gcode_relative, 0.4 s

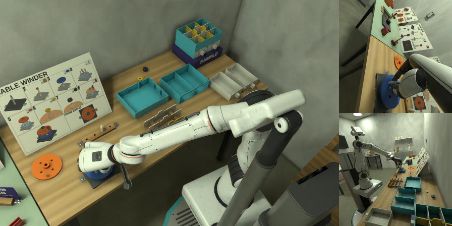R 354 493 846, 36 -8 -93, 37 93 6, 0, tips 22 52 176, 23 81 178, 9 64 89, -14 61 80, -31 60 72. Base. Camera -264 582 1913, 54 -35 -77, -47 -88 7

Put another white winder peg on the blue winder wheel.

G91 G1 X-0.6 Y0.2 Z-4.2
